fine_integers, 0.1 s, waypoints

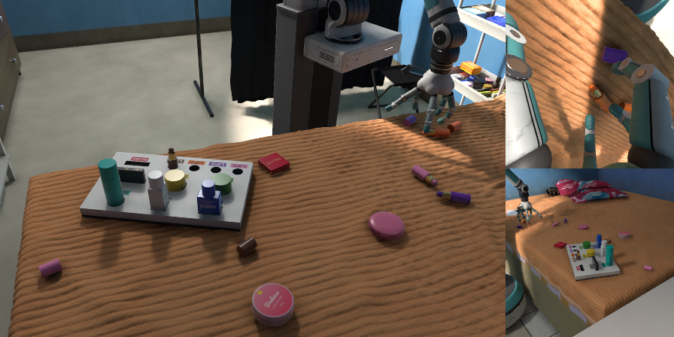R 496 -79 721, 0 0 -100, 65 76 0, 123, tips 0 -124 123, 62 -20 147, 23 36 145, -24 33 147, -112 -36 130. Base. Camera 1111 -1251 1398, -63 50 -59, 62 79 1
49556,-7887,72110,10842,29478,-76,12287,0,-12421,12323,6201,-2043,14662,2349,3623,14532,-2378,3329,14662,-11176,-3619,12961,0,0,0

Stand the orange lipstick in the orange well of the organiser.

49396,-7978,71679,11086,29386,-87,12331,0,-12441,12303,6183,-2045,14659,2432,3671,14514,-2380,3346,14658,-11200,-3633,12938,1,0,0
